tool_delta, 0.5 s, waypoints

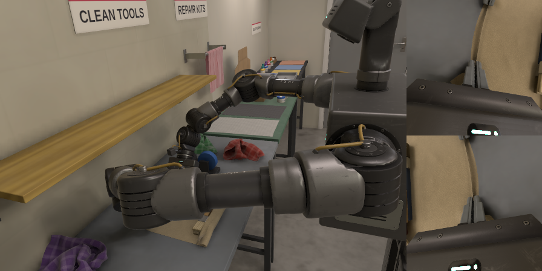R -140 620 972, -23 80 -55, -93 -1 38, 2. L -206 620 826, 22 80 56, 93 1 -38, 2. Base. Camera 637, -3 38 92, 100 8 0

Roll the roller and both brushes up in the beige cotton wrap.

R519487475494500494503 L518512475507499504498 B500500500
